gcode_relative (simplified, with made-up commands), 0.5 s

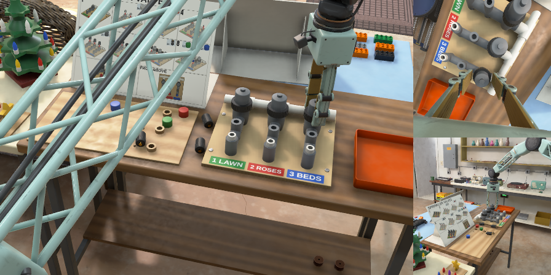R 707 -708 891, 0 0 -100, 99 -12 0, 64. Base. Camera -273 -190 1662, 75 -18 -63, -21 -98 3

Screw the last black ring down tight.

G91 G1 X0.0 Y0.0 Z0.0 A0.0 B0.0 C34.6 S63.7
